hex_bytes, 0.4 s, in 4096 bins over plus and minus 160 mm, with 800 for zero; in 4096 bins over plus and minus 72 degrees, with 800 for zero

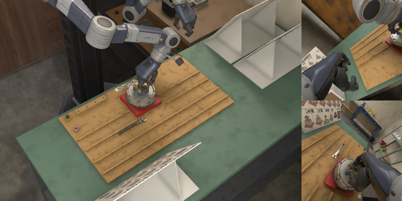R 23 1199 1088, -3 100 -2, -79 -4 -62, 0, tips 14 35 106, 19 56 109, 7 45 64, -10 43 57, -22 42 52. L 179 1101 1333, 0 100 -1, -62 0 79, 24, tips 16 -20 106, 16 -74 108, 6 -44 74, -10 -40 66, -22 -39 59. Base. Camera 1303, 3 76 65, 100 -3 0

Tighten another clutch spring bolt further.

7FB80578B8058077CBF4D7996BF8B47B89348DC800800800800800800800800800800800800800800800BED800800800800800800800800800800800800800800800800800800
